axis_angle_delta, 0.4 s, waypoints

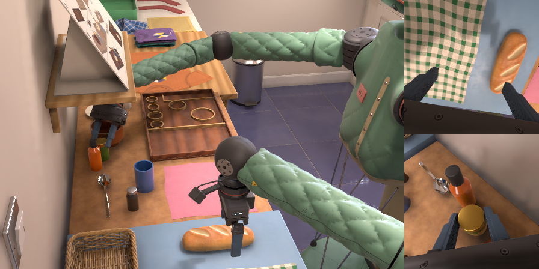R 990 -113 63, 32 64 -70, 89 -45 0, 43. L 668 429 162, 0 0 -100, 0 -100 0, 110. Base. Camera 850 1158 915, -13 -83 -55, -99 14 2

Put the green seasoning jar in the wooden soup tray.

right position: 0.0 0.0 0.0; rotation: -0.10 0.12 -0.99 0.5; gripper: 3.3
left position: 0.0 0.0 0.0
base: 0.0 0.0 0.0
